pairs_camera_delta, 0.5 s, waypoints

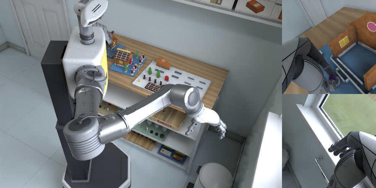R 245 146 975, -4 72 69, 100 1 5, 104, tips 9 -10 133, 25 112 135, 7 113 135, -11 113 131. L -339 -420 2194, 11 60 79, 72 50 -48, 5, tips 16 -33 134, 17 -62 136, 7 -48 72, -11 -45 64. Base. Camera 1265, 4 -72 -69

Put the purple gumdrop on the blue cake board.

R: position x=+0 y=+0 z=+0 thumb thumb_x=+0 thumb_y=+0 thumb_z=+0 | L: position x=-1 y=+10 z=+10 rotation rx=-0.4 ry=+0.2 rz=-0.2 grip=-5 thumb thumb_x=-2 thumb_y=-7 thumb_z=-2 index index_x=+1 index_y=+6 index_z=-2 middle middle_x=+0 middle_y=+0 middle_z=+0 ring ring_x=+0 ring_y=+0 ring_z=+1 | base forward=+0 left=+0 turn_left=+0.0
